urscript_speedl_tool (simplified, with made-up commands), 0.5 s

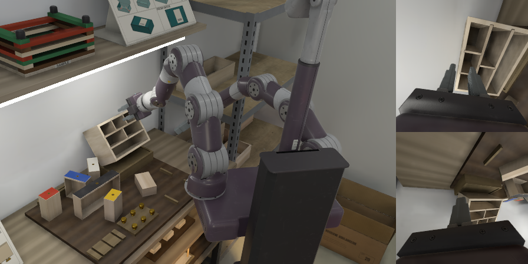R -16 873 1468, -73 69 0, -1 0 -100, 0. L -236 764 1387, -66 61 44, 50 79 -34, 30. Base. Camera 1042, 4 51 86, 100 -8 0

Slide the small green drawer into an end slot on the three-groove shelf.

right: speedl(in_tool([0.000, 0.001, 0.000, 0.00, 0.00, 0.00]), a=5)
right: rq_move(254)
left: speedl(in_tool([0.002, -0.006, 0.049, 0.00, 0.00, 0.00]), a=5)
left: rq_move(173)
set_base([0.000, 0.000, 0.000])
